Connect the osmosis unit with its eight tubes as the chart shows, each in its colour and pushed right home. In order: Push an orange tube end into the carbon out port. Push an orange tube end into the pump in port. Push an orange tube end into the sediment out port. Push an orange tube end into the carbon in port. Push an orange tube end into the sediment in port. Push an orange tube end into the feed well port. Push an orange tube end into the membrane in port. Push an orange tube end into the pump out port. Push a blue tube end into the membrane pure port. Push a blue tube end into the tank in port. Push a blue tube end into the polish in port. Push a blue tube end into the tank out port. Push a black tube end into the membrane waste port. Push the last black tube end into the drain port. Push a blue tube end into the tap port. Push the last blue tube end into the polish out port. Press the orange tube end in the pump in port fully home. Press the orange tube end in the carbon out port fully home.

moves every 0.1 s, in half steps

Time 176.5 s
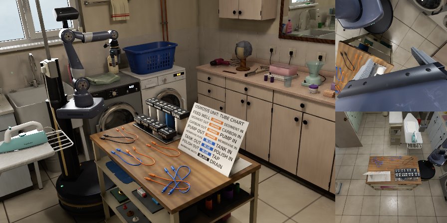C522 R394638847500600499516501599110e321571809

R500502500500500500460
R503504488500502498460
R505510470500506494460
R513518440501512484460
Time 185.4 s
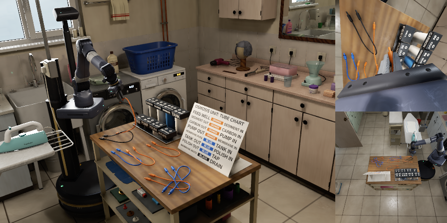C522 R418666722524594524530469590013e358586773

R505420466485480467500
R505418470485478467500
R503416476485478465500
R501414480485480465500
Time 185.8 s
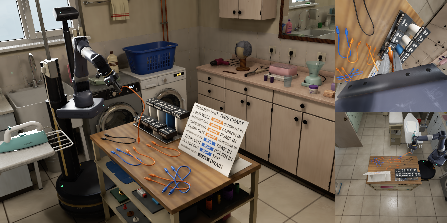C522 R419647716544588519507475597013e352582775

R499412486485480465500
R498412492485480465500
R496410496485480465500
R494410500485478465500
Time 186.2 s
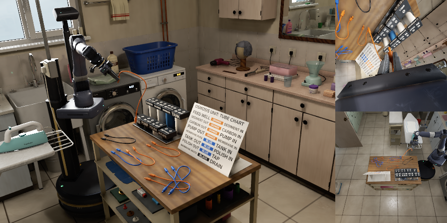C522 R418627714562576518486487598013e346579779

R492416504485478465500
R492420504487480467500
R494438502491486476500
R498464502495492484500
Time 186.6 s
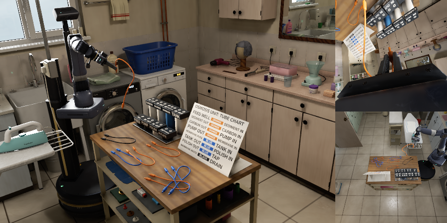C522 R417612715574564521473500596013e342578780

R500486502498496492500
hold
R500502500
hold
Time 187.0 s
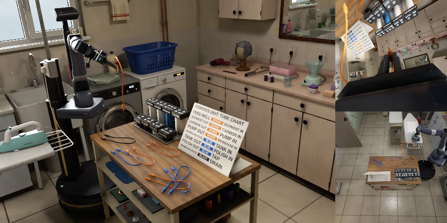C522 R417611715575562522471501596013e342578780

hold
hold
hold
hold
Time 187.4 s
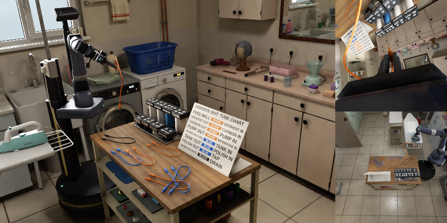C522 R417611715575562522471501596013e342578780

hold
R500510500
R500524498
R504550496498502500500
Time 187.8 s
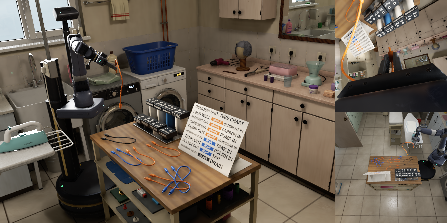C522 R417614715576562522472501596013e342578780

R506574496498504500500
R504598496500506500500
R502614496500506500500
R498624500500506500500
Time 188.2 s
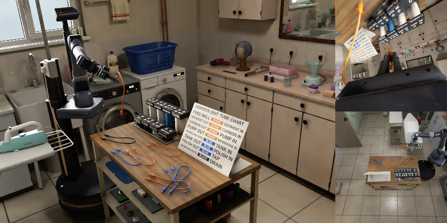C522 R418637714577561519475501597013e343579778

R492620506500508500500
R483622515500508500500
R473620525498506502500
R466608539498506502500
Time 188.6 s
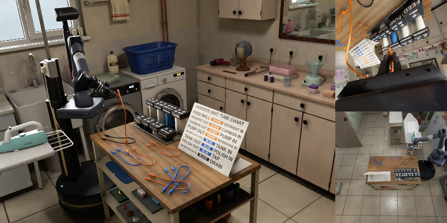C522 R414663718577561515480502598013e344580775

R464596555500508502500
R469572575500506500500
R482550593500506500500
R512528603
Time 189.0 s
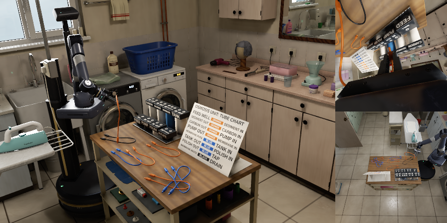C522 R409676733578561511485502599013e342578779

R542512600500502502500
R570502589500502502500
R589498578
R601500570502502500500
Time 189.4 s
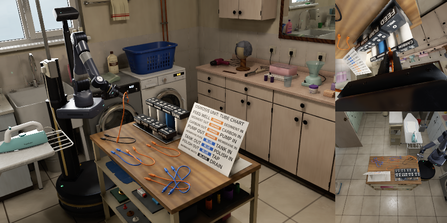C522 R426677755578562509487502599013e347575789

R605500564
R607500563
R610502561
R608506557500502498500
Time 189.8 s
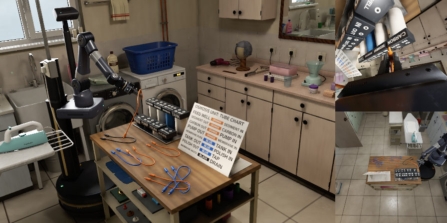C522 R449678768578562509488501599013e357577793

R606510552
R594514542
R577518529
R551516516
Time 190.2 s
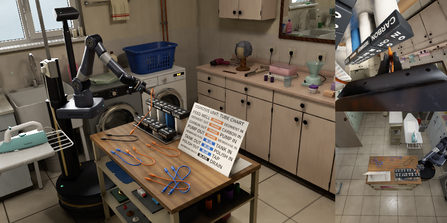C522 R467680776578562508488502599013e370582795

R530512505
R512504501
hold
hold
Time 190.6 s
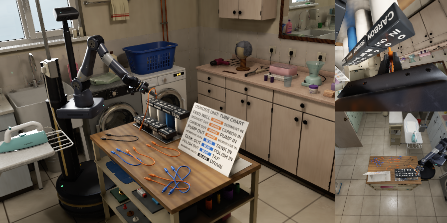C522 R471682777578562508488502599013e373584795

hold
hold
hold
hold
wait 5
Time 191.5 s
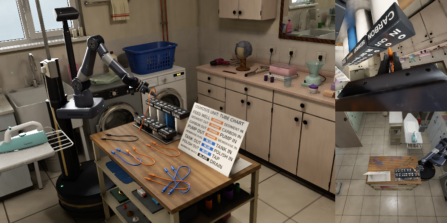C522 R471682777578562508488502599013e373584794

hold
R500508500
R502512498498500498500
R502514498
R500516500
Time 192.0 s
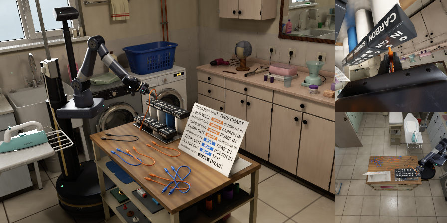C522 R471683777579561508488502599013e374585794

R500514500
R500510500
hold
hold
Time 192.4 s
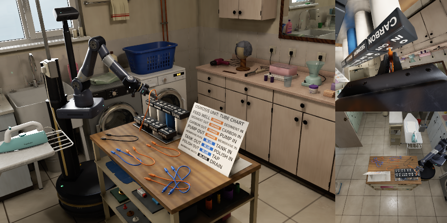C522 R471685777579561508488502599013e375586793

hold
R498512498
R498520498
R498526498
R498524498
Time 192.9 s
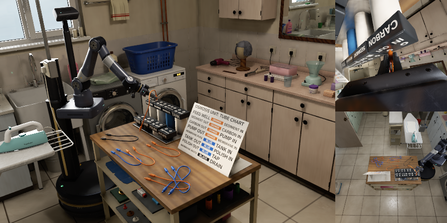C522 R471686777580560508488502599013e376587793

hold
hold
R498508498
R498504498
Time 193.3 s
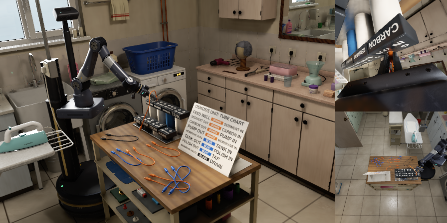C522 R471688777580560508488502599013e377587793

R498502498
R498500500
R498498498
hold
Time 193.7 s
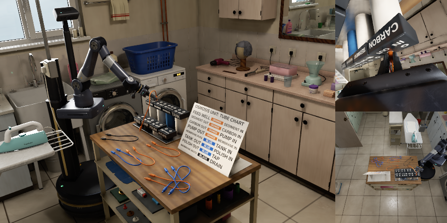C522 R471688777579561508488502599013e377587793

hold
R498498498500500500515
hold
hold
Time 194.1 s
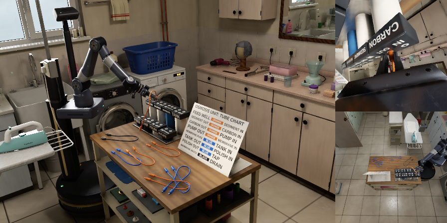C522 R471687777579561508488502599022e377587793

hold
R498502500
R488498499
R474494495
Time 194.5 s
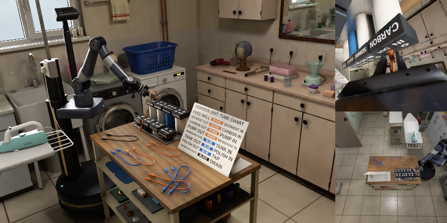C522 R470687776579561508488502599028e376586793

R449488484
R423482471500498502500
R404482456502492510500
R396488442503484518500
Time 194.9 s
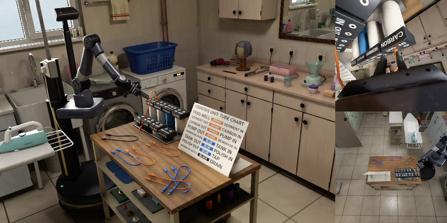C522 R455683771577563510486501599028e365581792

R405506428505478524500
R421528419505474528500
R446556410507472532500
R472578407507472534500
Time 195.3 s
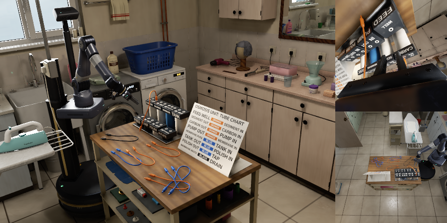C522 R438688754560576526468493595028e362583780

R494594412505472532500
R507598424505474530500
R511594440505480524500
R506584458501486518500
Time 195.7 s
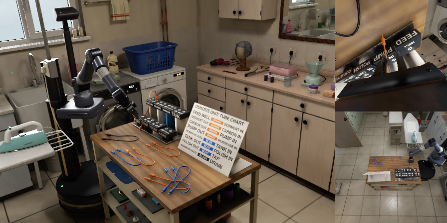C522 R438708737535585539454480586028e376603761

R503562478500490510500
R502538492500496504500
R500518498
hold
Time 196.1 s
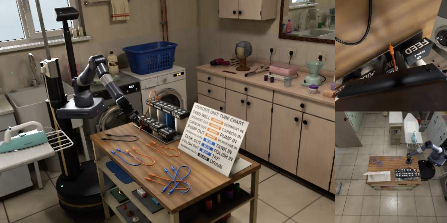C522 R439717734529587541451477584028e380611757

hold
hold
R500510504
R502522508500502498500
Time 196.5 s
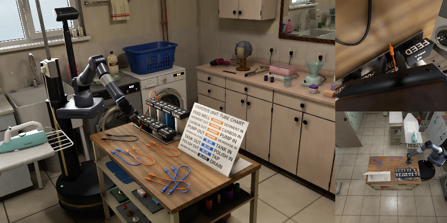C522 R439719734529587540451477584028e380611757

R503532514500504496500
R505534516498506496500
R507530516
R511522512
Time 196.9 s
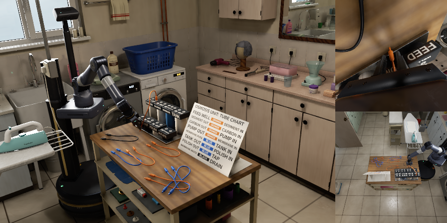C522 R440725737532586539453479586028e382613757

R510516510
R508510506
R504506504
hold
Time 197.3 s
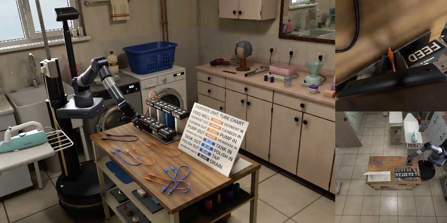C522 R442727739532586539453479586028e383615757

hold
R498502500500500500472
hold
hold
hold
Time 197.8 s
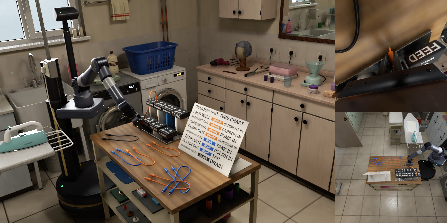C522 R442727739532586539453479586013e383615757

hold
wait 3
R498492498502498498500
R494480496502496496500
R492460492500490490500
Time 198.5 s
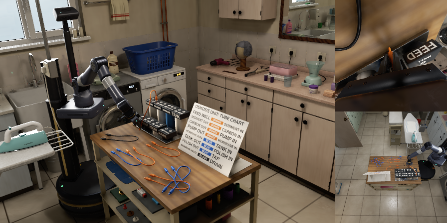C522 R441724738533585540451479585012e382614757

R495438488503482484500
R509416486505472478500
R526408491505466472500
R543426514505464468500
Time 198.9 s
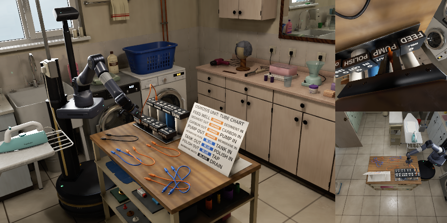C522 R444705736538577550431488571012e378610757

R555452536505464468500
R554484552505470474500
R542508552505480482500
R526514539502490490500
